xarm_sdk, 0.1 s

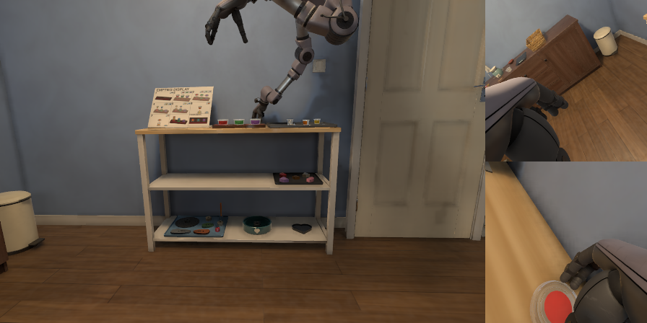R 218 -593 818, 0 -2 -100, 47 -88 2, 58, tips 15 10 124, 24 83 126, 5 83 125, -11 40 66, -27 38 59. L 346 287 1141, 0 0 -100, -100 0 0, 96, tips 15 12 123, 26 -105 124, 5 -106 125, -16 -106 122, -40 -102 103. Base. Camera 278 1209 913, 3 -98 -20, -100 -2 -2
right.set_servo_cartesian([218.1, -592.6, 818.4, 179.1, 0.4, 28.0])
right.set_gripper_position(512)
right.move_thumb(14.7, 9.9, 124.3)
right.move_index(23.7, 82.7, 125.6)
right.move_middle(5.0, 82.7, 125.3)
right.move_ring(-11.3, 40.1, 66.5)
right.move_little(-27.1, 37.6, 59.2)
left.set_servo_cartesian([346.4, 286.9, 1140.9, 180.0, 0.0, -89.9])
left.set_gripper_position(850)
left.move_thumb(15.0, 12.0, 123.1)
left.move_index(25.9, -105.4, 124.4)
left.move_middle(5.0, -106.2, 125.3)
left.move_ring(-16.1, -106.3, 121.7)
left.move_little(-39.7, -102.0, 103.2)
base.move(0.0, 0.0, 0.0)

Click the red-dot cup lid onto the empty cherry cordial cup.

right.set_servo_cartesian([217.9, -592.6, 817.7, 178.9, 0.4, 28.0])
right.set_gripper_position(343)
right.move_thumb(14.7, 14.9, 124.3)
right.move_index(23.4, 74.4, 125.7)
right.move_middle(5.0, 80.7, 124.6)
right.move_ring(-11.4, 40.0, 65.9)
right.move_little(-27.1, 37.6, 59.3)
left.set_servo_cartesian([346.4, 287.0, 1141.0, 180.0, 0.0, -90.0])
base.move(0.0, -0.1, 0.0)
